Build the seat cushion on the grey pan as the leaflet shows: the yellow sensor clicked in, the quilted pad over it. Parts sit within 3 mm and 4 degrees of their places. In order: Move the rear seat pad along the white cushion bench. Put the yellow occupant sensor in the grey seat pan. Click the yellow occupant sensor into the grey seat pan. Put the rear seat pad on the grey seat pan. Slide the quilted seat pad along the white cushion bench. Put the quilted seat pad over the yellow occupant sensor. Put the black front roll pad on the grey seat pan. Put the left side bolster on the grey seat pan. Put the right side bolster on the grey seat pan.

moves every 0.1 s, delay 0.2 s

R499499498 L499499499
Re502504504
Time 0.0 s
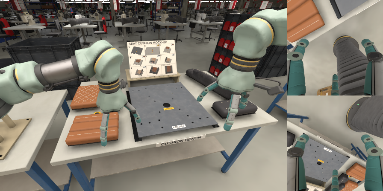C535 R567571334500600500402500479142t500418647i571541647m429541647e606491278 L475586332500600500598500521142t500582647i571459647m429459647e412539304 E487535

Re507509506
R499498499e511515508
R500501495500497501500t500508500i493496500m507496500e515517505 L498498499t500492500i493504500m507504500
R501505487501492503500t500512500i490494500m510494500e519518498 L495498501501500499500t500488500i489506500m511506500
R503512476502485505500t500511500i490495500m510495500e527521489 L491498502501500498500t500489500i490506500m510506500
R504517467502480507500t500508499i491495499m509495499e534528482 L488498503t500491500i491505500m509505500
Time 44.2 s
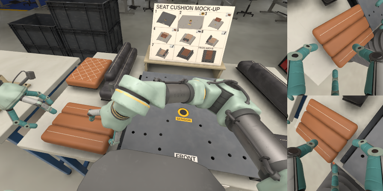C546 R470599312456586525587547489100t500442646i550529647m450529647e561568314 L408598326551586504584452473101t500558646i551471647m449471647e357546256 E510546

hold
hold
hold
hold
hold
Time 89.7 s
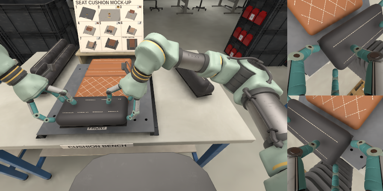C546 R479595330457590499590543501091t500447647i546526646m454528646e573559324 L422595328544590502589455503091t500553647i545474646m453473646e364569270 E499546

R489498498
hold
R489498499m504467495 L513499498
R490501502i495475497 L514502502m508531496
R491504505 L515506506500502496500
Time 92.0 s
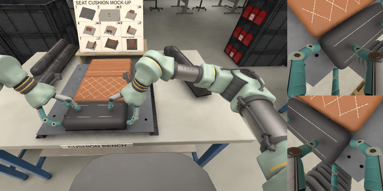C546 R481606332455589499589545501090t500443647i546521647m454521647e576565322 L420606331545589501589455502088t500555647i546480647m454480647e365573270 E499546

R520456497i504495500m497485498 L485457503501496500500i498507499m503517496
R530454496500501501500i503501500m496490498 L476455508500491503500i499500500m500509498
R545463495i500514501m497501500 L463464515500485506500i501487502m498499500
R556474495i499516500m498519502 L453475520500482507500i502482502m495481503
R562483494i499513500m499522502 L447484523500480509500i503485501m494478503
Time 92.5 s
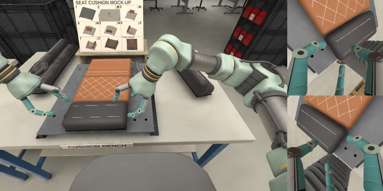C546 R491591332453588500588547501092t500442647i551515647m449503645e586556320 L411592334543590505590457508081t500555647i545489646m457499644e363565270 E499546

R564485494i500507500m499517501 L445487524500480509500i502491500m495482502
R564485494m500511500 L445488524500480510500m499488500
R564485494i500502500m501506500 L445488524500480510500
R563486494 L445488524500480510500i500499500
R563486493 L445488524500480510500
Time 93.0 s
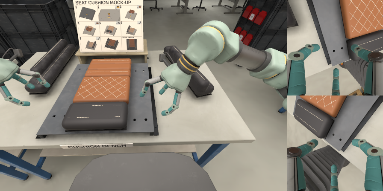C546 R518584329453588500588547501100t500442647i550528647m449528647e609553308 L387587345528595515588468535093t500555647i547473647m453474647e362558271 E499546

R563486494 L445488524500480510500e511488523
R563485494e525494474 L446489524500480511500e513485524
R560486495 L449489523500481510500
R555488494e528493462 L453490521500483509500e515476524
R547490494 L461491517500486508500e514477520
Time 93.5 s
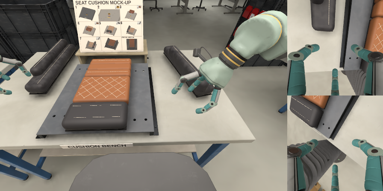C546 R544578327453588500588547501100t500442647i550529647m450529647e626551291 L362582356509598520577480560094t500555647i547473647m453472647e366551279 E499546

R536491495 L470492513500489507500e513478517
R521494497 L483494507e509487511
L492497504501497502500e506496509
Le503501504
hold
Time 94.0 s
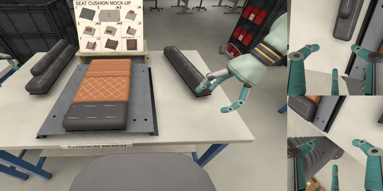C546 R558576326453588500588547501100t500442647i550529647m450529647e633548280 L350580362499598520569486571094t500555647i547473647m453472647e370544285 E499546

hold
hold
R501499498
L502498498
L503498499
hold
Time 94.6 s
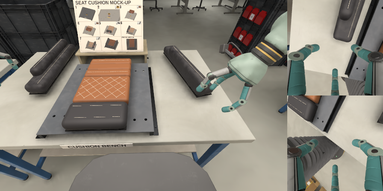C546 R558575325453588500588547501100t500442647i550529647m450529647e633548280 L350580362498598521569486571094t500555647i547473647m453472647e370544285 E499546

hold
hold
hold
B500502499
B498506495
B496514489
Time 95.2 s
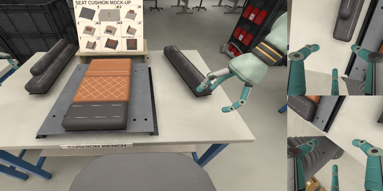C546 R558575325453588500588547501100t500442647i550529647m450529647e633548280 L350580362498598521569486571094t500555647i547473647m453472647e370544285 E499546

B493522483
B492530477
B490536472
B489543467
B487549462
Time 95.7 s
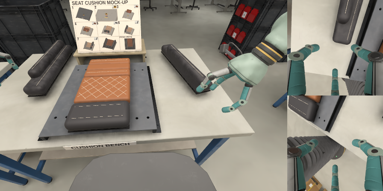C546 R558575325453588500588547501100t500442647i550529647m450529647e633548280 L350580362498598521569486571094t500555647i547473647m453472647e369544285 E499546

B486555457
B484560453
B483565450
B483569447
B483572445
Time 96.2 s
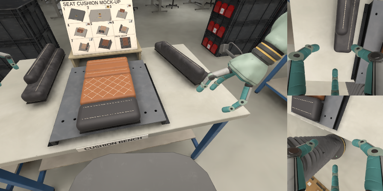C546 R558575325453588500588547501100t500442647i550529647m450529647e633548280 L350580362498598521569486571094t500555647i547473647m453472647e369544285 E499546

B482573443
B481574442
B482575442
B482575443
B482574443
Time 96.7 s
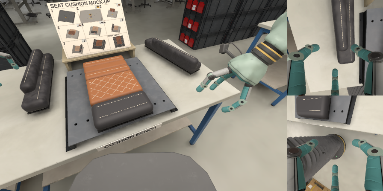C546 R558575326453588500588547501100t500442647i550529647m450529647e633548280 L350580362498598521569486571094t500555647i547473647m453472647e370544286 E499546

B482572445
B483569447
B484565450
B485560453
B486555457
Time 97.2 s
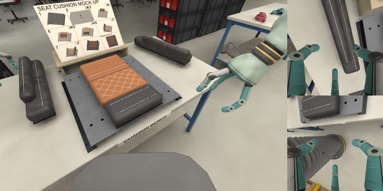C546 R558575326453588500588547501100t500442647i550529647m450529647e634548280 L350580362499598521569486571094t500555647i547473647m453472647e371544286 E499546

L502498499 B487550461
B488544466
B490537471
B492529477
B494522482
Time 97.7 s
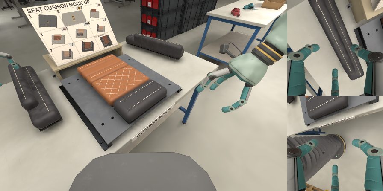C546 R559575326453588500588547501100t500442647i550529647m450529647e634548280 L351580362499598521569486571094t500555647i547473647m453472647e371544286 E499546

B495515488
hold
hold
hold
hold
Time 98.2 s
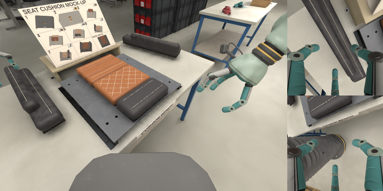C546 R559575326453588500588547501100t500442647i550529647m450529647e634548280 L351580362499598521569486571094t500555647i547473647m453472647e371544286 E499546

hold
hold
hold
hold
hold
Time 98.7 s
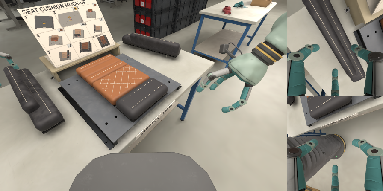C546 R558575325453588500588547501100t500442647i550529647m450529647e633548280 L350580362499598521569486571094t500555647i547473647m453472647e370544285 E499546

hold
E514500
E541500
E576500
E603500
E614500
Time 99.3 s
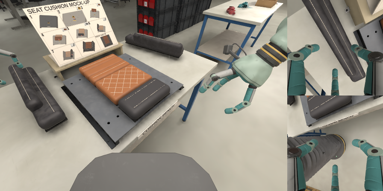C546 R566575321453588503588547494100t500442647i550529647m450529647e637548269 L361580373500598521574486566094t500555647i547473647m453472647e375544295 E503546

E603500
E574500
hold
hold
hold
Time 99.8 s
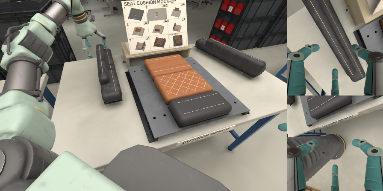C546 R601575278460588525575547453100t500442647i550529647m450529647e639548199 L446580422510598518596486522094t500555647i547473647m453472647e421544347 E532546

hold
hold
hold
L500510499
L501521501
L501530502500500501500
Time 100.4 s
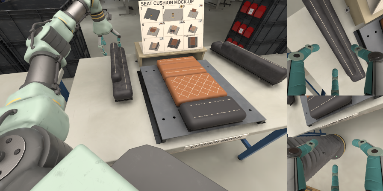C546 R602575274461588527573547450100t500442647i550529647m450529647e637548193 L453580424511598518597486519094t500555647i547473647m453472647e425544349 E534546

L501528502
L501519500
L500508499
hold
hold
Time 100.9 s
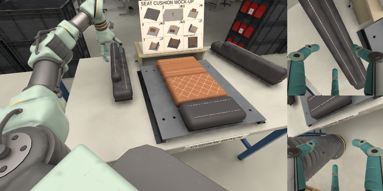C546 R602575274461588527573547450100t500442647i550529647m450529647e637548193 L454591425510598518597487519094t500555647i547473647m453472647e425550349 E534546

hold
L501509499
L501519499
L500528498
L500527498
L500525498
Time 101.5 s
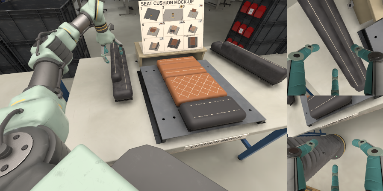C546 R602575274461588527573547450100t500442647i550529647m450529647e637548194 L454595425510598518597487519094t500555647i547473647m453472647e424553349 E534546

L500520499
L500512499
hold
hold
hold
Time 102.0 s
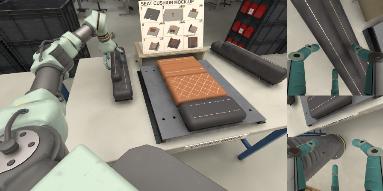C546 R602575274461588527573547450100t500442647i550529647m450529647e637548193 L454605425510598518597487519094t500555647i547473647m453472647e423557349 E534546

Lt500496500i497501500m503502500
Lt500488500i490505500m510506500
Lm510506500
Lt500489500i490506500m510506500
Lt500501500i490506500m510506500
Lt500492498i490506498m510507498
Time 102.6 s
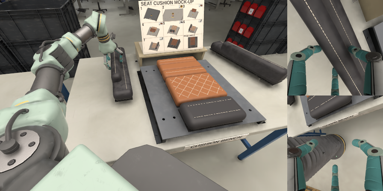C546 R602575274461588527573547450100t500442647i550529647m450529647e637548193 L454605425510598518597487519075t500546647i539477647m461477647e423557349 E534546

Lt500471491i470518487m530520487
Lt500454479i456527470m544528470
Lt500449474i458529466m543530466
L500498498t500449473i474530476m526530477
L500496498t500452476i490531486m509530488
